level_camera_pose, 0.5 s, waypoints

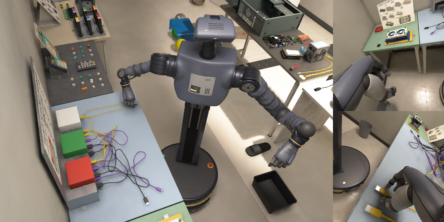R -159 1403 1333, 7 100 3, 36 0 -93, 14, tips 15 26 125, 15 67 126, 6 43 74, -10 40 66, -21 39 59. L 566 1131 729, -16 98 12, 61 0 79, 16, tips 15 -25 124, 15 -70 125, 6 -43 74, -10 -40 66, -21 -39 60. Base. Camera 1423, 4 74 67, 100 -5 0
R460851583507600503536500407014t500500500i500500500m500500500r500500500l500500500 L641783432484598512561500579016t500500500i500500500m500500500r500500500l500500500 B500500500

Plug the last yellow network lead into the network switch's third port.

R460853583 L641783432484598512561500579017
